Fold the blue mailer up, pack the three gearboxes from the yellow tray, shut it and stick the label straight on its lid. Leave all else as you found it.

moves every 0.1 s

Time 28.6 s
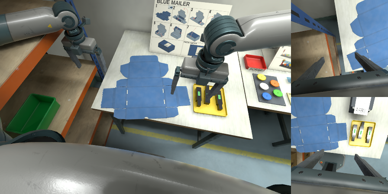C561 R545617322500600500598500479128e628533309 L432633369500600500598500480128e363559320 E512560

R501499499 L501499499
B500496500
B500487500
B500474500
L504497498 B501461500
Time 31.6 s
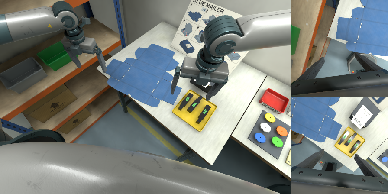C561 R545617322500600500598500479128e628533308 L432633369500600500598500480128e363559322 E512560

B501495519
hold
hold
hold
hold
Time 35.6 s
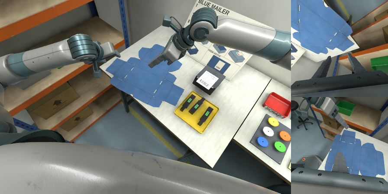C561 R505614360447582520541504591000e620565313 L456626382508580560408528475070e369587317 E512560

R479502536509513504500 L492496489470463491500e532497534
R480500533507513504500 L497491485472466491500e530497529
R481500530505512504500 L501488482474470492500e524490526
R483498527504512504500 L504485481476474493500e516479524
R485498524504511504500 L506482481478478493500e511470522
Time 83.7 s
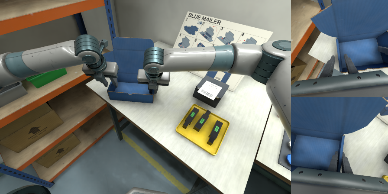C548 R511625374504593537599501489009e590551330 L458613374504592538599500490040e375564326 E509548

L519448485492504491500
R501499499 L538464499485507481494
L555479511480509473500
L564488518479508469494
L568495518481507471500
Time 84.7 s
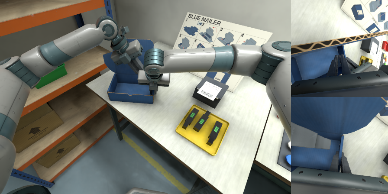C548 R511626373504593537599500490008e590551329 L503606380550586503586450486000e395569337 E509548

L549513499
L527508499
L510508499
L502513499
L501518498
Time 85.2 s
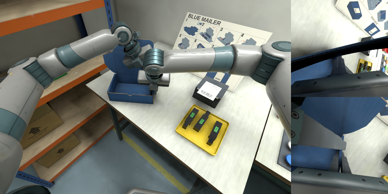C548 R511626373504593537599500490008e590551330 L513611380551586504586450486000e404572341 E509548

L501520499
R500497500501500500500 L500520499
hold
L499519499499500502500
R500497499500501500510
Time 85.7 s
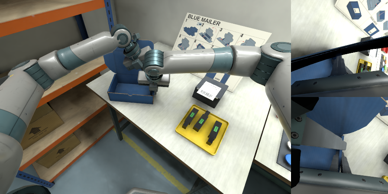C548 R511626374504593538599500490008e590552330 L513611381552585504585449486000e404574341 E509548

L499518499
hold
R501500500
L499513499
R501500500500500500492 L495498500
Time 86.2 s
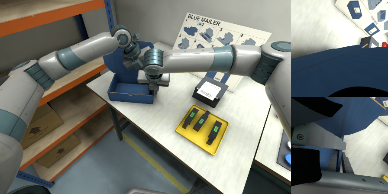C548 R511626374504593537599500489018e590552331 L513612381552585504585449486000e404574341 E509548

L492484500
L491481500
hold
hold
L500496498
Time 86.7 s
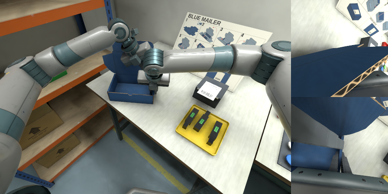C548 R511625373504593538599500489011e590551330 L510607380551586504586450486000e403571341 E509548

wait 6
R502500499
hold
hold
hold
R501499499500500500503 L475495501501499504500
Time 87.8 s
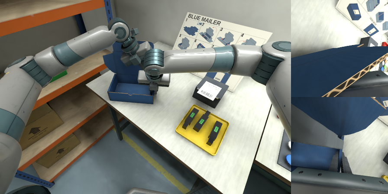C548 R511626373504593538599500489011e590551329 L510607380550586504586450486000e403570341 E509548

R500495497500500500526 L450492502501499508500
R499475489 L428492503502498516500e466476489
R499451480 L420495501502498522500e471470491
R512436478497502501500 L418498499503497527500
R528435480492505503500 L419500499503497529500
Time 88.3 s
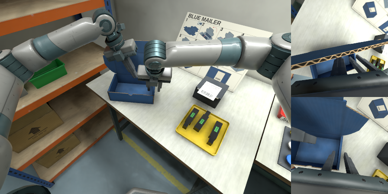C548 R511617370504593538599500489037e592544329 L488605381535593507593466487000e392562337 E509548

R550450491486509504500e541474483 L424509500503497528500
R566467497482513505500e551486478 L434518500502498525500
R570481486483518505500e554494475 L454525500501498517500
R565489467486522504500e553497473 L476526499
R552493445492524502500 L491519499
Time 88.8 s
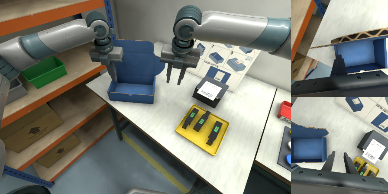C548 R534600364503598517595503470037e611537320 L461612381503599510599498490000e386558334 E509548

R542497431495525500500 L497510498500500502500
R534505425498525499500 L498496498
R529516428499524498500 L495481498
R520537445499517498500 L478468496499501500500
R512553465499510499500e511529494 L460460494500505500500
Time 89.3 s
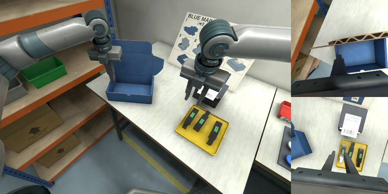C548 R549604337508599513581501441037e626539311 L459608381501599510599500489000e385556334 E509548

R505547483e504528499 L453463495499517500500e468480479
R501529493499502500500 L458468500498530501513e474483482
L471474504497540501500
L482479506498544501500
L490482507498545501500
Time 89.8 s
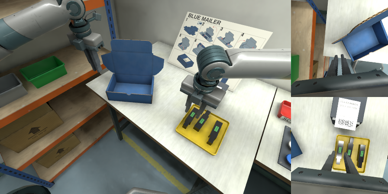C548 R550616333509599511578500437037e627545311 L444596381504600507588500452013e375549327 E509548

L492482508499546500507
L493483508499546500500
L493483508499546499507
L494484508500546499500
Re501501500 L494484508500546498513e506488504
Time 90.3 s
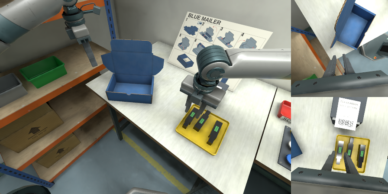C548 R550616333509599511578500437037e627545311 L440589385507600501542498409027e377547328 E509548

L494483508501546498500e507487505
L494484507501543497500e504484503
L496488505501531498500e504487502
L498493502500518499500e503492502
hold
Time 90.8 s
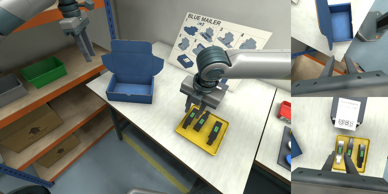C548 R550616333509599511578500437037e627545311 L438585388510599497492498400040e377543329 E509548

hold
hold
hold
R501507499
R502515499
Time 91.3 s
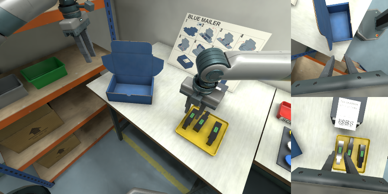C548 R550617333509599511578500438037e627546311 L438586388510599497490498401040e378544329 E509548

R502522498
R502523498
R501516498
R501509499500500500463
hold
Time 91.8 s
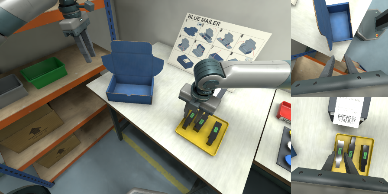C548 R550625333509599511578500437025e627551311 L438586388510599497490498401040e378544329 E509548

hold
hold
R500496499
R500475499
R500451500
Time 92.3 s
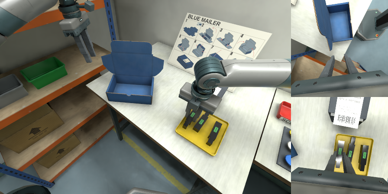C548 R550622333509599511578500437024e627551310 L438586388510599497490498401040e378544329 E509548

R498432504501498500500
R495430512500496500500
R488446530500490500500
R480467550500484501500
R475485564500480501500
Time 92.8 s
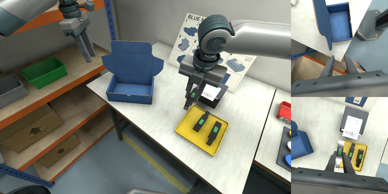C548 R547601342507599511583500445024e624537313 L438585388510599497490498401040e378544329 E509548

R472494570501478501500e467502522
R467498569502478501500e461503524
R459500563503479501500e454504526
R446501548502483501500e445503528
R435503532502487500500e438503528
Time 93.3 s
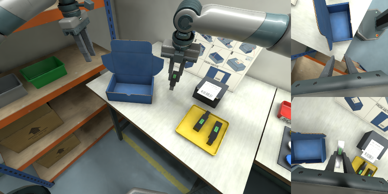C548 R530599369502599512596501473024e607537322 L438585388510599497490498401040e378543329 E509548

R426504519502491500500e433502526
R422505512502493499500
R421505509501494499500
R422505508501494500500
R422504508501494500500
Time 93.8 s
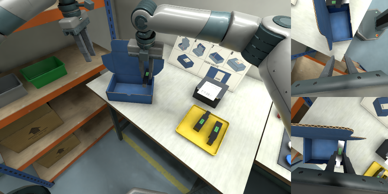C548 R499601374502599513598500482024e579537331 L438585388510599497490498401040e378543329 E509548

R423505507501494500500e423503506
R427512507501494500500 L501498499
R435517506501495500500
R455516504
hold
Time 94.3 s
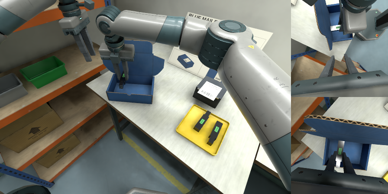C548 R473606377502599514599499489024e551540333 L439585388510599497490498401040e379543329 E509548

hold
hold
hold
hold
R497499498500499500500
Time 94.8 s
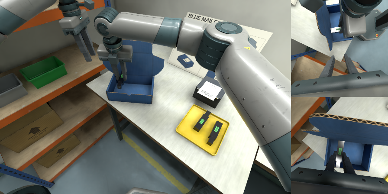C548 R472606377501599514599500489024e549541332 L439584388510599497490498401040e379543329 E509548

R494499497
hold
R497502498
R500515500
R501530500
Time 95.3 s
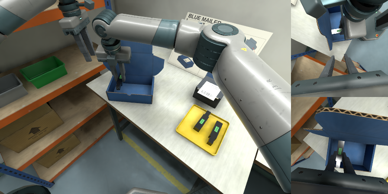C548 R470609377501599514600500490024e547542332 L439584388510599497490498401040e379543329 E509548

R501538500
R501537500e495522501
R501532500e496517500
R501525500e495514500
R501517499
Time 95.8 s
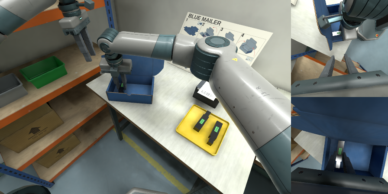C548 R470623377502599514600500490024e547550332 L439585388510599497490498401040e379543329 E509548

hold
hold
R501500499500500500514
hold
hold
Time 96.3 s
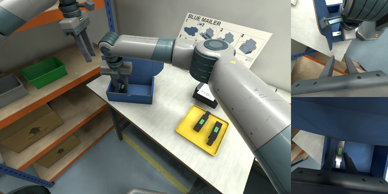C548 R470625377501599514600500490038e547552332 L439585388510599497490498401040e378543329 E509548

hold
R501494498
R501471495
R505446491
R522436489500502500500
R543443487500504500500e545467501
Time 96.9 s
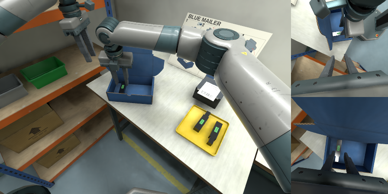C548 R472613376501599514599500490038e550545333 L439585388510599497490498401040e379543329 E509548

R565461489500506501500e566477500
R579477490500507501500e577486497
R587487491500507501500e582494493
R589492491499507501500e582498488
R590494491499507501500
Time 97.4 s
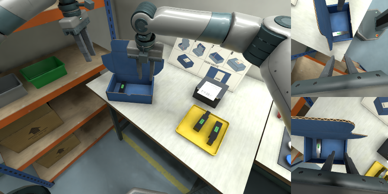C548 R501601372501599515598502481038e579537331 L439584388510599497490498401040e378543329 E509548

R589494490499508501500
R588495484499510500500
R584496474499512500500e574501469
R575497458499516499500e567498467
R565498444499519499500e562498465
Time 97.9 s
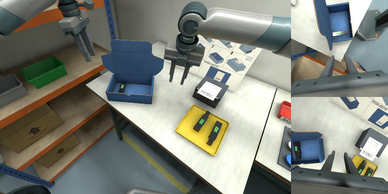C548 R538600363503599514594503465038e611538320 L438585388510599497490498401040e378543329 E509548

R557499433499522499500e556498464
R554500428498523499500e552497462
R552504427498523498500
R549513431498522498500
R536536448499516499500
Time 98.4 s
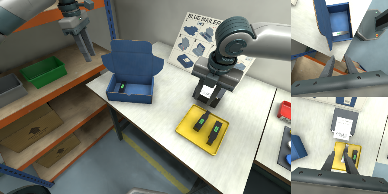C548 R559601336508599512579501438038e633537305 L438584388510599497490498401040e378543329 E509548

R522555467499510499500
R510550484
R503530493
hold
hold
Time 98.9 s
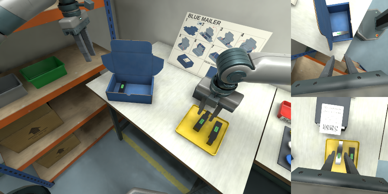C548 R563616330509599511575500433038e638546301 L438584388510599497490498401040e378543329 E509548

hold
hold
R501510499
R501520499
R501528499
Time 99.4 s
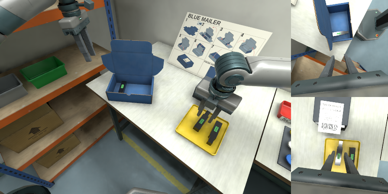C548 R563620330510599510575500434038e638548301 L438584388510599497490498401040e378543329 E509548

R500528499
R500521499
R500511499500500500462
hold
hold
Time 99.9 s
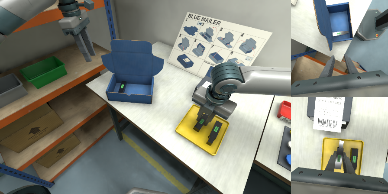C548 R563626330510599510575500433024e638553301 L438584388510599497490498401040e378543329 E509548

hold
R500496499
R500473499e501482501
R499447501e501466500
R495429507500498500500e495456504
R487429516500495500500e487457510
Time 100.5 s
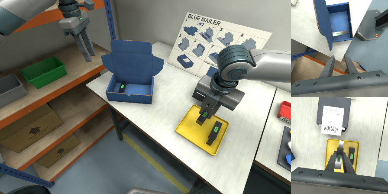C548 R562611332509599511575500434024e638545301 L438585388510599497490498401040e378543329 E509548

R475448534500489501500e474470521
R463470550500483501500e463484531
R455488562500480501500e455495537
R451496567501478501500
R449499568502478502500
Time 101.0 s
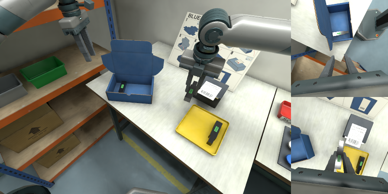C548 R546600353505599511589500454024e624537313 L438584388510599497490498401040e378543329 E509548

R446500565503478502500
R438502553503481501500
R429504539502484500500
R421505525502487499500e425502531
R417506516501489499500e424502526
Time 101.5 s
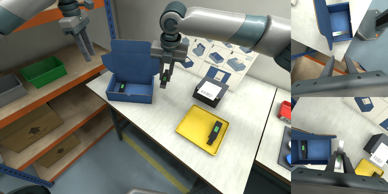C548 R519601371502599513597501476024e599538326 L438584388510599497490498401040e378543329 E509548

R416506511501490499500e420501522
R416508509501491499500
R421514508501491500500
R429520506501492500500
R451518504
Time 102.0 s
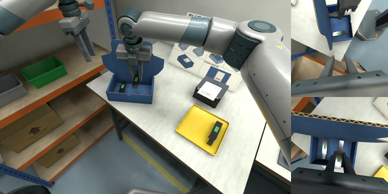C548 R488607375502599513599499489024e568540333 L438585388510599497490498401040e378543329 E509548

R473511501
hold
hold
hold
hold
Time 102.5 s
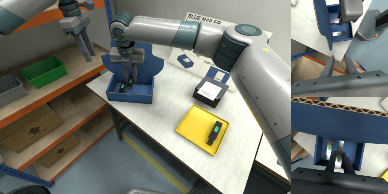C548 R483609375501599514599500490024e561543333 L439584388510599497490498401040e378543329 E509548

R501515500
R501530500
R501540500e498524501
R501538500e498522500
R501532500e497518500
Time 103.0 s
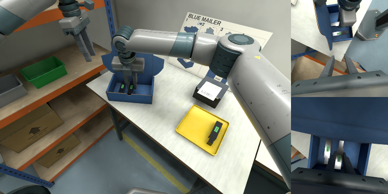C548 R484621376502599514599500490024e561549333 L439585388510599497490498401040e378543329 E509548

R501526499
R501517499
hold
hold
R501499499500500500514
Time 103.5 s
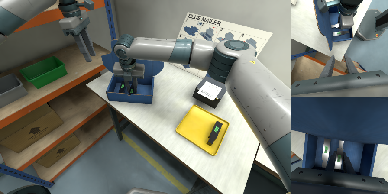C548 R484627376501599514599500490024e561553333 L438585388510599497490498401040e378543329 E509548

hold
hold
hold
R501495498
R500473495
R502449491
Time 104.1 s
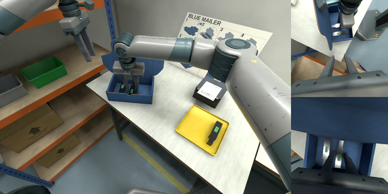C548 R484623375502599514599500490038e561552333 L439585388510599497490498401040e378543329 E509548

R514435489501501500500
R530435488500503500500e529461497
R552452489500505501500
R568470492500506501500
R579484493500507501500
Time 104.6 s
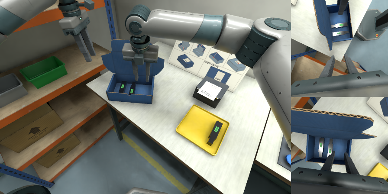C548 R500603372501599515599501485038e576539332 L439584388510599497490498401040e378543329 E509548

R582491493499507501500
R583493491499508501500e572499479
R582494487499508501500e572498474
R577494475500510500500
R570495461499511500500
